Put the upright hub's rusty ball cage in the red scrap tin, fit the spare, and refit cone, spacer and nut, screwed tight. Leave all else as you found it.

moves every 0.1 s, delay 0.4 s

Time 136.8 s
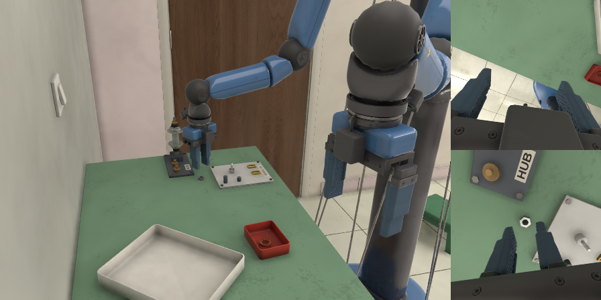C524 R482644541500600500570500571029e553564572 L546575373500600500452500588094e591540435

R500517501
R500519501
R500515500
R500507500
hold
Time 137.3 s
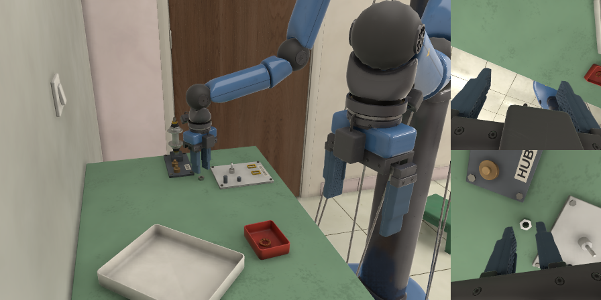C524 R482647541500600500570500571029e552563571 L546575373500600500452500588094e591540435

hold
R501500500500500500471
R500500500
hold
hold
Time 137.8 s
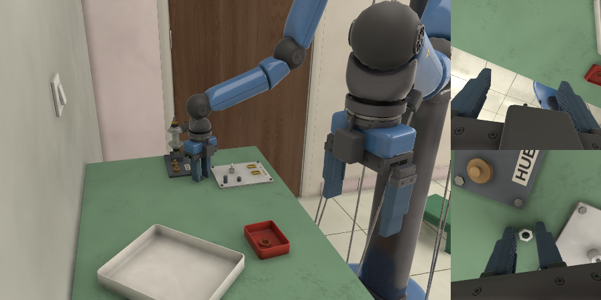C524 R482653541500600500570500571029e550563570 L546575373500600500452500588094e591540435

hold
hold
hold
hold
R500487500500497500500
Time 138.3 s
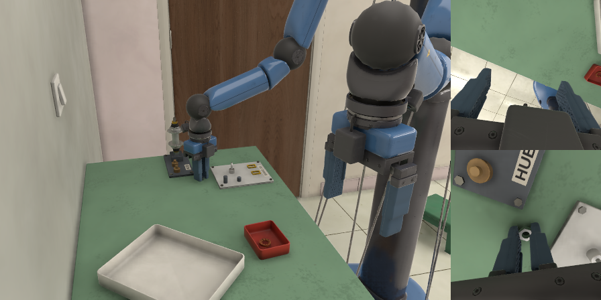C524 R482653541500600500570500571016e549563570 L546575373500600500452500588094e591540435

R499473502500493500500
R494460509500488500500
R488453518500484500500
R483451525500483500500
R480453530501482499500
R477454532501482499500
R476455533500482500500
